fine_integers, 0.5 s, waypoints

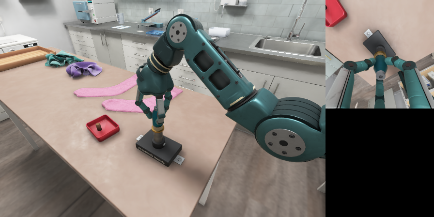R 646 -84 156, 0 0 -100, -96 -29 0, 26, tips 0 -20 152, 19 11 152, -19 11 152. Base. Camera 436 227 460, 42 -69 -60, -86 -51 -2
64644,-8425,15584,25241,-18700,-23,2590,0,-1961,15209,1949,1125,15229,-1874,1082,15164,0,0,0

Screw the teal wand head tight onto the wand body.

64473,-8410,15684,22721,-21669,-39,1094,0,-561,14506,-49,-23,14132,-130,135,14219,-8,0,0
